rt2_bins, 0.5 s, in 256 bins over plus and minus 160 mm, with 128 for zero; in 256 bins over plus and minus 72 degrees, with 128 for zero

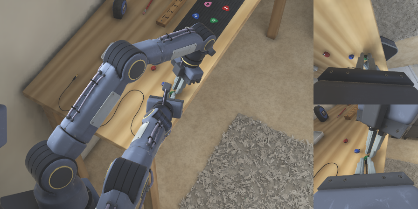R 439 471 20, 35 75 -56, 90 -43 0, 10. L 471 496 19, -37 -12 -92, 30 -95 1, 10. Camera 250 -393 1334, 9 54 -84, 97 -23 -4

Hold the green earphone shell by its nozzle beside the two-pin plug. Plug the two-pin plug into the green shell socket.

0 119 109 158 128 128 127 186 137 130 164 128 128 128 186
